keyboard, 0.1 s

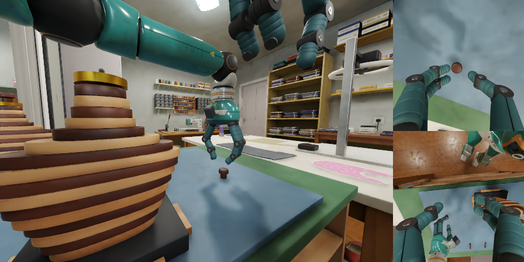R 90 -73 137, -1 100 0, -89 -1 -45, 58, tips 0 -38 145, 12 37 146, -12 37 147. L 70 99 352, 1 100 0, -79 1 61, 32, tips 0 27 145, 12 -23 147, -12 -22 146. Base. Head 0 5. Camera 1033, 0 9 100, 100 0 0

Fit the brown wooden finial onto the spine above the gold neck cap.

L> thumb 0 -3 0
